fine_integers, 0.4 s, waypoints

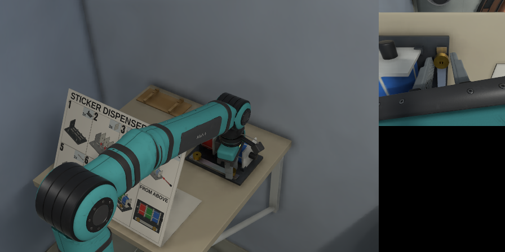R 595 -129 858, 0 0 -100, -100 0 0, 31. Base. Camera -402 -466 1946, 69 32 -65, 38 -92 -5
59501,-12943,85779,-22146,22257,-40,3127,0,0,0

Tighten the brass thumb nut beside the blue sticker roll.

59544,-12934,85789,-27817,14501,-25,1227,36,32,-3
